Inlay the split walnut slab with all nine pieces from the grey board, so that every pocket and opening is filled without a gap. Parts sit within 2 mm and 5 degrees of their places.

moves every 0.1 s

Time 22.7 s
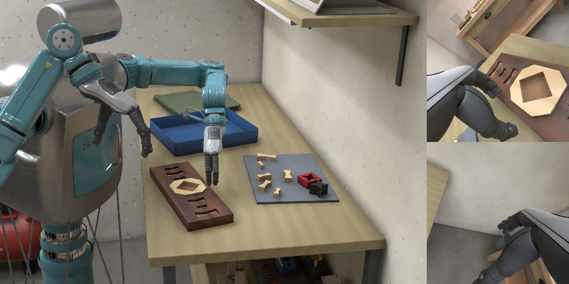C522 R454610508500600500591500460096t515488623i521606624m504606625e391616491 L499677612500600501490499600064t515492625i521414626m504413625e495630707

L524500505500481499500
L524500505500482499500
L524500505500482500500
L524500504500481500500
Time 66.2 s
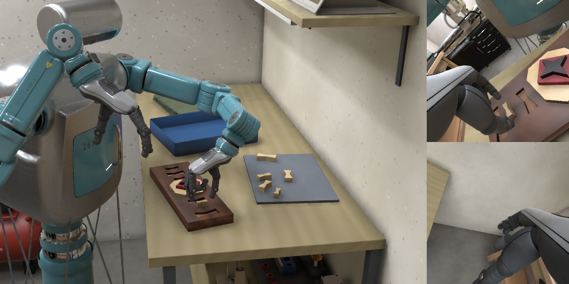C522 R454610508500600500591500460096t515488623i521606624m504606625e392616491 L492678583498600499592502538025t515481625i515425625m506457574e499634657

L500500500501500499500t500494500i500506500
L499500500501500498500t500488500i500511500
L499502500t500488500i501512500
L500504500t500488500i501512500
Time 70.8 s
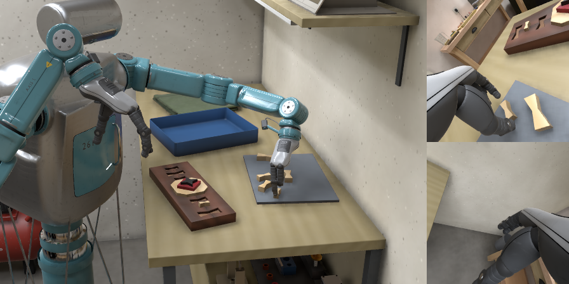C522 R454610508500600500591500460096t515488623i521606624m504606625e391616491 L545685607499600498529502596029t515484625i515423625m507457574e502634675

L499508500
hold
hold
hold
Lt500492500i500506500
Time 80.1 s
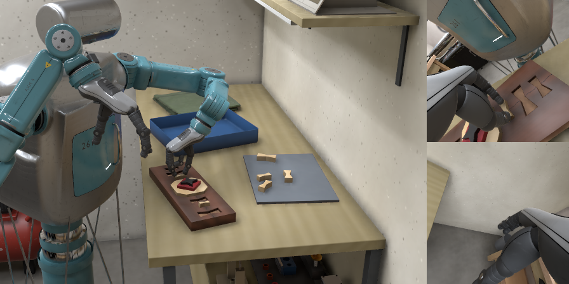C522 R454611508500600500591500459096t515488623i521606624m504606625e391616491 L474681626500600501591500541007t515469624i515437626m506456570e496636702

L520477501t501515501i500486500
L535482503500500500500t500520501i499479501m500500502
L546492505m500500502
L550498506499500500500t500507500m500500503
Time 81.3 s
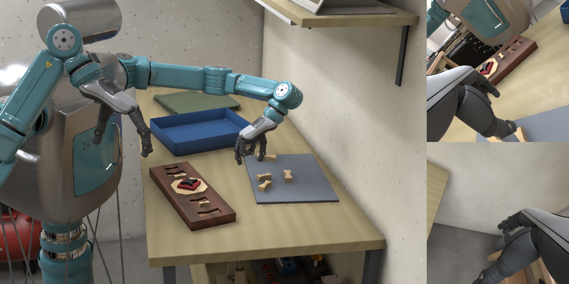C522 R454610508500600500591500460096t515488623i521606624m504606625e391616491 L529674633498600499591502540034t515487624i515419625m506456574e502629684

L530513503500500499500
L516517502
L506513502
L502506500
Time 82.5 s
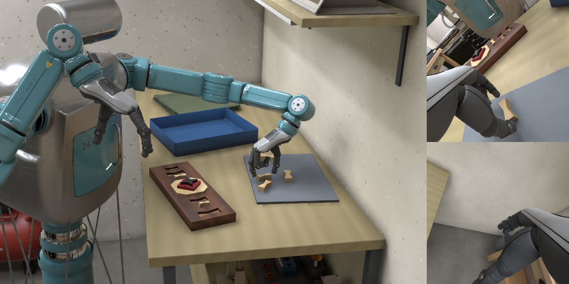C522 R454610508500600500591500460096t515488623i521606624m504606625e391616491 L538685634498600499591502540034t515487624i515419625m506456574e502632673

L500506500
hold
hold
hold
Lt500494500i500505500
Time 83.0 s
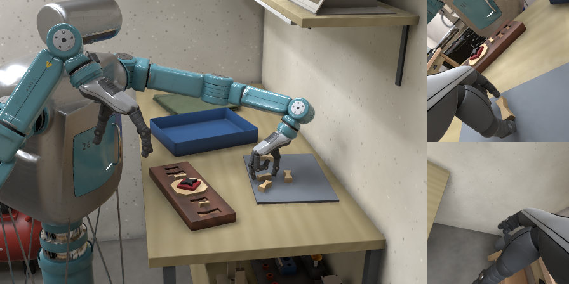C522 R454610508500600500591500460096t515488623i521606624m504606625e391616491 L538687634498600499591502540034t515487624i515420625m506456574e502632672

Lt500488500i500511500
Lt500488500i500512500
Lt500489500i500512500
Lt500499499i501503499
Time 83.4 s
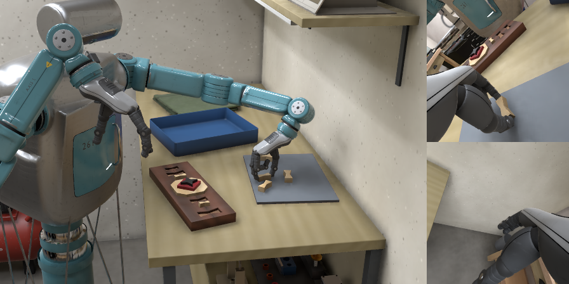C522 R454610508500600500591500460096t515488623i521606624m504606625e391616491 L538687634498600499591502540022t515479625i514427626m506457574e502632672

Lt501492498i502510498m500500498
Lt501484496i503516496m500500497
Lt501481496i502517496m500500497
Lt501480495i502519495m500500497
Lm500500497
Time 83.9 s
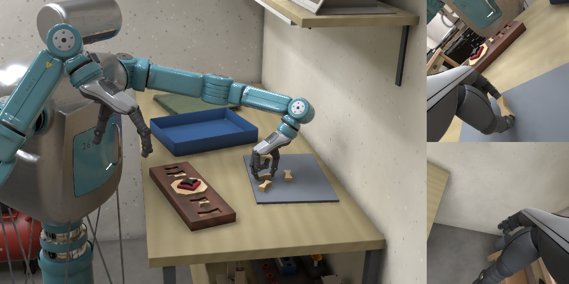C522 R454610508500600500591500460096t515488623i521606624m504606625e391616491 L538687634498600499591502541021t515479624i516428625m506456570e502632672

Lm500500497
Lt502481496m500500497
hold
Lm500500497
L500498500
L500495500m500500497
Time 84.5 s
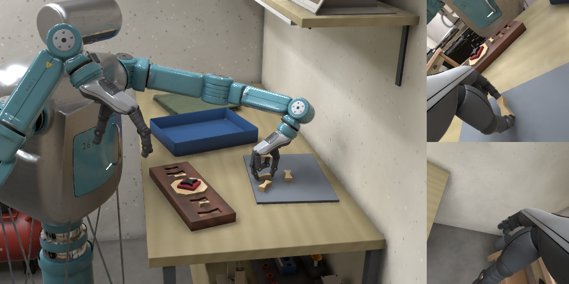C522 R454610508500600500591500460096t515488623i521606624m504606625e391616491 L538686634498600499591502540021t515479624i515428625m506456566e502632673

L499487500
L497480500
L486478502m500499499e501493528
L473481504e499497542
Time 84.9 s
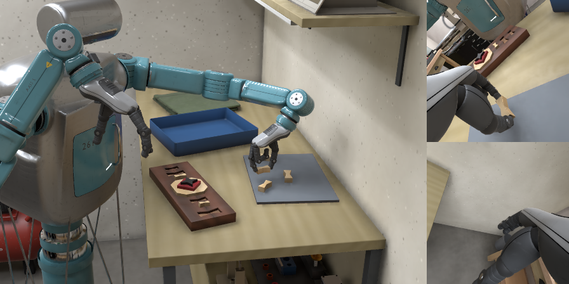C522 R454610508500600500591500460096t515488623i521606624m504606625e391616491 L536679634499600500591501540021t515479624i515428625m506456564e502630678

L462486506e495501547
L454493506e491505546
L447498507499499501500e488506545
L444500507e487505541
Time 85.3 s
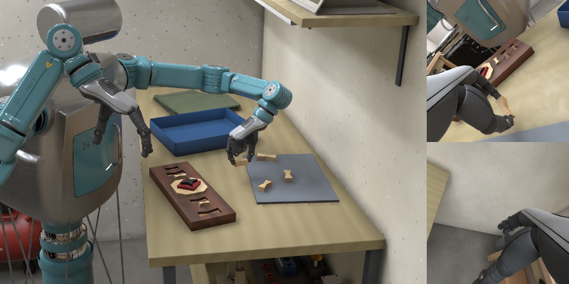C522 R454610508500600500591500460096t515488623i521606624m504606625e391616491 L517676636499600500591501541022t515479624i515428625m506455563e499631698

L444500508e487503535
L445501507e487502530
L445500507e487500526
L444500507500499501500
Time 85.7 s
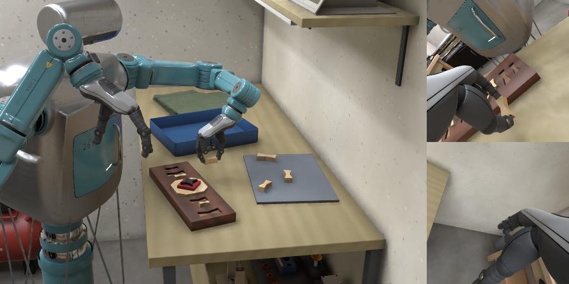C522 R454610508500600500591500460096t515488623i521606624m504606625e392616491 L494675639499600499591501541022t515479624i515428625m506455563e493631711

L445501508
L446502507
L452505506
L467511504
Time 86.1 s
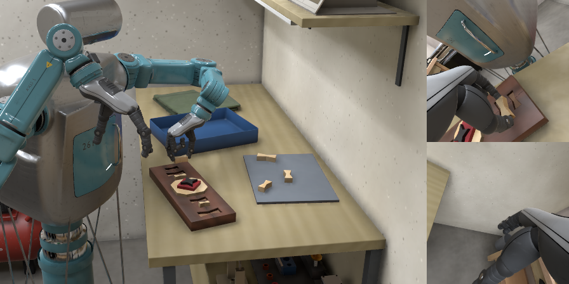C522 R454610508500600500591500460096t515488623i521606624m504606625e391616491 L472676642499600499591501542022t515479624i515428625m506455563e488632719

L483515502
L494512501
L498506500500500501500
hold
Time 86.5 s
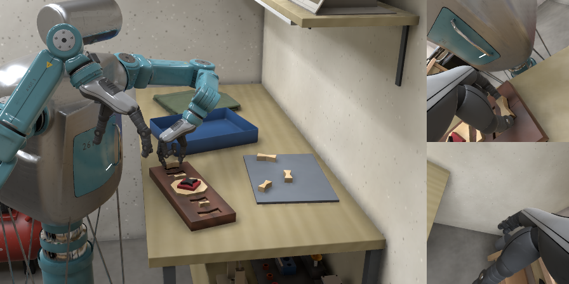C522 R454610508500600500591500460096t515488623i521606624m504606625e391616491 L467681643498600499591502542022t515479624i515428625m506455563e487634720

hold
Lt503481496
hold
hold
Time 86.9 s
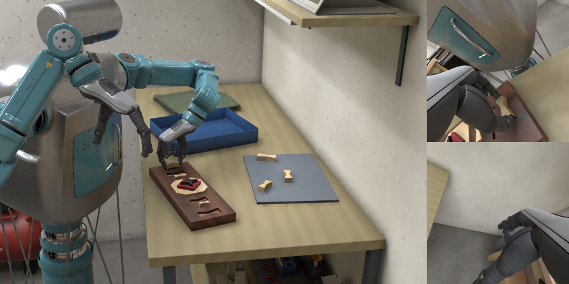C522 R454610508500600500591500460096t515488623i521606624m504606625e391616491 L467681642498600499591502542022t516479624i515428625m506455563e487634720

hold
hold
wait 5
L500500499499502500500
L500501499498504500500
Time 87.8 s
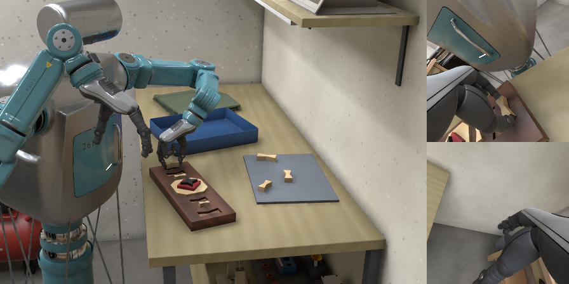C522 R454610508500600500591500460096t515488623i521606624m504606625e391616491 L467681642498600499591502541022t517479624i515428625m506455563e487634720

hold
L500500500
hold
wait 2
L500501500
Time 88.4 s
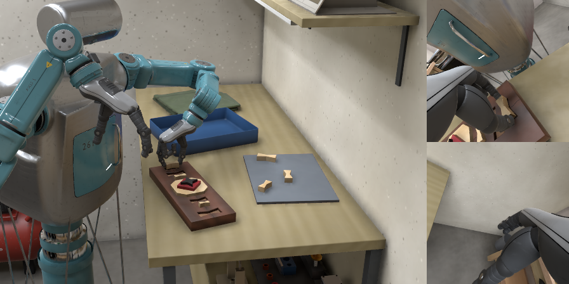C522 R454610508500600500591500460096t515488623i521606624m504606625e391616491 L467681642498600498592503539022t517479624i515428625m506455563e487634720

L500502500
L500503500
hold
L500502500
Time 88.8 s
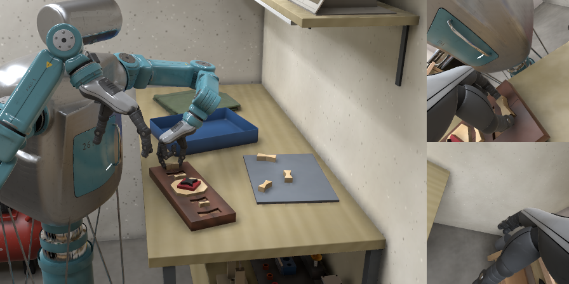C522 R454610508500600500591500460096t515488623i521606624m504606625e391616491 L467682642498600498592503539022t517479624i515428625m506455563e487634720

L500502500t500481496
L500502500
hold
hold
L500503500499500500500t501478494i503523493
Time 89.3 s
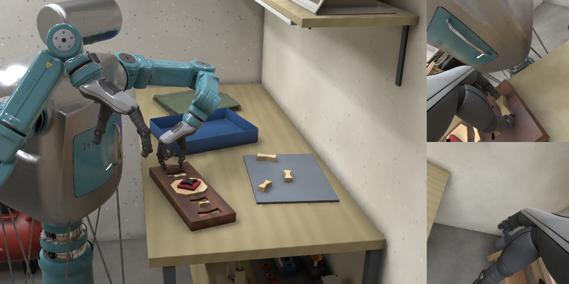C522 R454610508500600500591500460096t515488623i521606624m504606625e391616491 L467683642498600498592503539022t516479625i515428625m506455563e487635720

L500506500t502470491i504530490
L500508501t502469490i504531489
L499510502t502468490i504532489
hold
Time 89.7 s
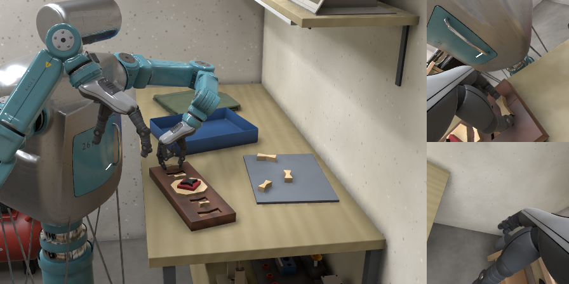C522 R454610508500600500591500460096t515488623i521606624m504606625e391616491 L467683642500600497592502539021t516478624i515429625m506455563e487635720

L500510501
hold
hold
L500505500t501484496i502517496
L500501500t500501500i500501500e500497501
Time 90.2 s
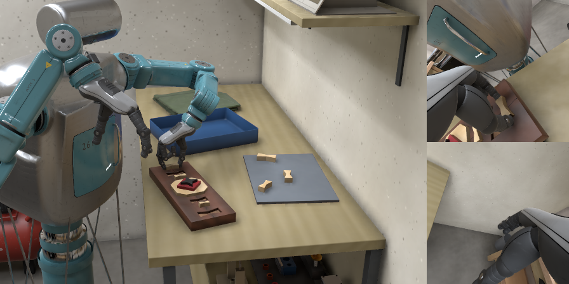C522 R454610508500600500591500460096t515488623i521606624m504606625e391616491 L467683642500600498592501539021t516478624i514428625m506455563e487635720

L500500500i500499500
Lt500502500i500499500
Lt500502500i500499500
L501498500t500503500i500498500
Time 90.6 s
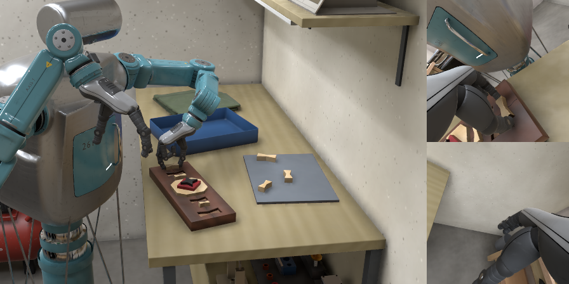C522 R454610508500600500591500460096t515488623i521606624m504606625e391616491 L467683642498600497592503539025t515480624i514426626m506455563e487634720

L504490499500499500500t500509500i501492500m500501504
L509483497500497500500t500511500i501489500m500500506
L524486491500493500500t500508500i501492500m500500506
L540493486500490500500m500500506
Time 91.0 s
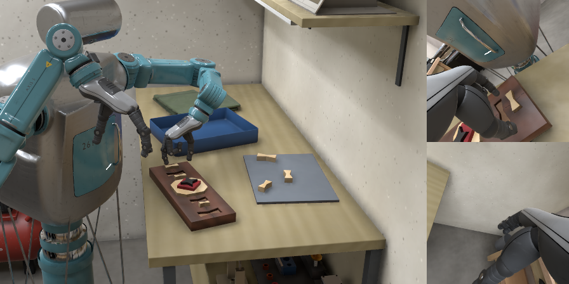C522 R454610508500600500591500460096t515488623i521606624m504606625e391616491 L474678640499600497589503545039t515490624i515416626m506456569e488632719

L549498483500488501500m500501505
L552499482501488500500
L552500482501488500500m500500502e512499480
L552500482500488499500e512498479
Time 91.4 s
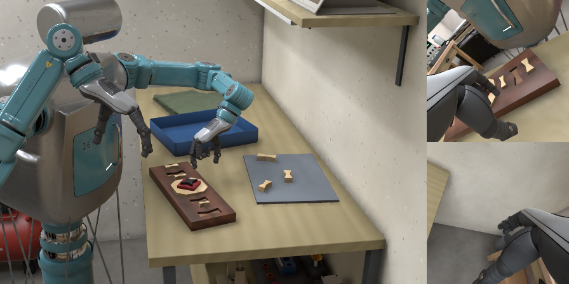C522 R454610508500600500591500460096t515488623i521606624m504606625e391616491 L493677633498600497581503558040t515491624i515416626m506457573e492633712

L552500482500487499500e512499477
L551500482501487499500e512500474
L552501481501487499500e512499470
L552501482500488499500e511498468
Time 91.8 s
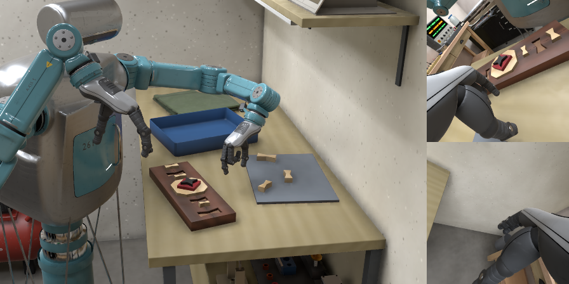C522 R454610508500600500591500460096t515488623i521606624m504606625e392616491 L518677625498600498567503574040t515491624i515416626m506456574e498633701

L551501482500488499500e510497465
L548501483501488499500e509496463
L537506487501491499500
L524510492500494499500
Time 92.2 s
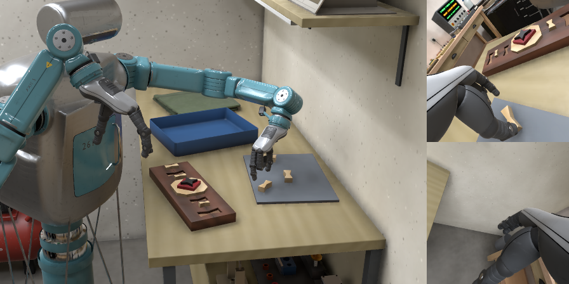C522 R454610508500600500591500460096t515488623i521606624m504606625e391616491 L535678619498600498557503582040t515491624i515416626m506456574e501632686

L511509496500496499500
hold
hold
L500500500
hold
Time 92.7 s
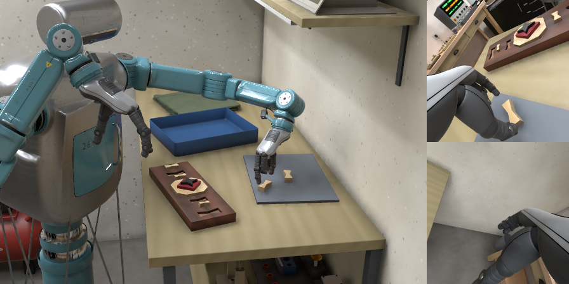C522 R454610508500600500591500460096t515488623i521606624m504606625e391616491 L537680618499600498554502584040t515491624i515416626m506456574e501632684

L501504500
L500510500
L500515500
L500515500
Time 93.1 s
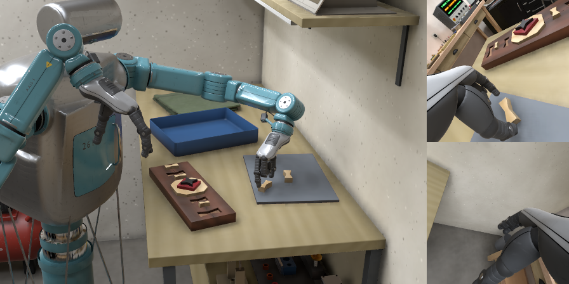C522 R454610508500600500591500460096t515488623i521606624m504606625e391616491 L537684619499600498554502584040t515491624i515416626m506456574e501634684

L500511500
L500505500
hold
hold
Lt500494500i500505500
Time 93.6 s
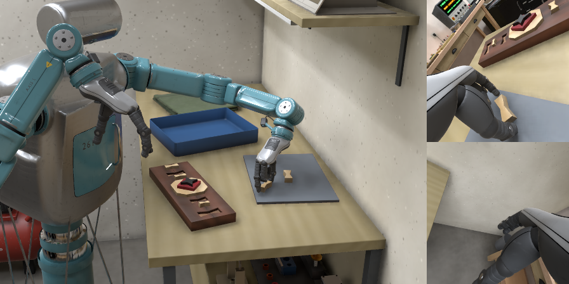C522 R454610508500600500591500460096t515488623i521606624m504606625e391616491 L538687619499600498554502584040t515491624i515416626m506456574e501635683

Lt500489500i500510500
Lt500488500i500511500
Lt500490500i500512500
Lt499500500i500503500
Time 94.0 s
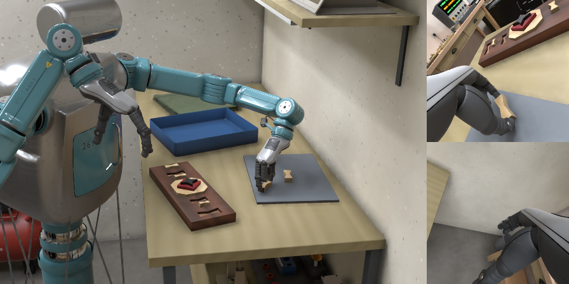C522 R454610508500600500591500460096t515488623i521606624m504606625e391616491 L537687619499600498554502584027t515483625i515424626m506456574e501635683

Lt500494499i501510498m500500498
Lt501486497i502516496m500500497
Lt502482497i502517496m500500497
Lt502479496i502518496m500500497
Lm500500497
